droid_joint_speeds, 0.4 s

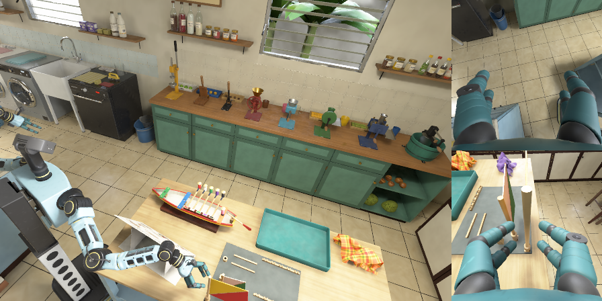R joints -45 59 72 75 -146 57 -56, 228 -890 227, 21 -79 -58, -97 -26 0, 36, tips 19 -26 131, 19 26 131, -19 26 131, -19 -26 131. L joints 99 132 -57 104 -75 93 -111, 231 613 396, 62 10 -78, 7 -99 -7, 112, tips 19 66 131, 19 -66 131, -19 -66 131, -19 66 131. Torso joints 701. Base. Camera -142 -1166 1358, 67 41 -62, 58 -81 8

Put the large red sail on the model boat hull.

[0.10, 0.21, -0.25, -0.46, 0.13, -0.28, -0.05, 0.68, 0.000, 0.000, 0.000, 0.000, 0.000, 0.000, 0.000, 0.000, 0.000, 0.000, 0.000, 0.000, 0.00, 0.00, 0.00, 0.00, 0.00, 0.00, 0.00, 0.00, 0.000, 0.000, 0.000, 0.000, 0.000, 0.000, 0.000, 0.000, 0.000, 0.000, 0.000, 0.000, 0.000, 0.000, 0.000, 0.000]
